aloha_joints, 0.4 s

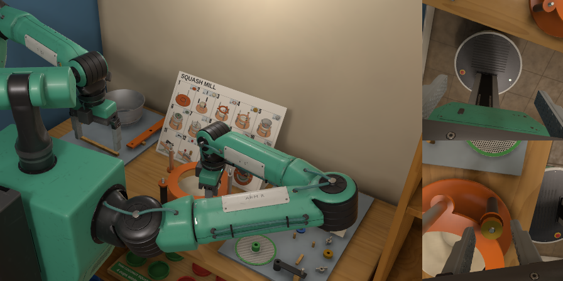R joints 115 64 -111 136 -82 83 151, 399 -263 146, 0 1 -100, -99 -15 0, 44. L joints 129 22 -84 127 -49 84 -75, 286 18 327, 1 0 -100, 0 -100 0, 110. Torso joints 621. Base. Camera -575 -683 1108, 74 33 -58, 42 -91 3
[2.254, 0.382, -1.465, 2.223, -0.859, 1.465, -1.303, 1.00, 2.005, 1.118, -1.941, 2.374, -1.424, 1.446, 2.627, 0.40, 0.621, 0.000, 0.000, 0.000]

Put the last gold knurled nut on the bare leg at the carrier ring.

[2.254, 0.382, -1.465, 2.223, -0.859, 1.465, -1.303, 1.00, 2.045, 1.229, -1.906, 2.381, -1.383, 1.529, 2.409, 0.40, 0.621, 0.000, 0.000, 0.000]
